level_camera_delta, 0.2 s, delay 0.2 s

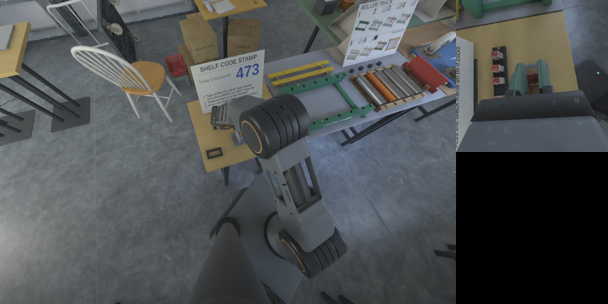R 116 606 390, 78 58 22, 31 -6 -95, 21. Base. Camera 1525, 0 93 37, 100 0 0

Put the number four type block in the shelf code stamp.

R503505498505500501491 B500500500
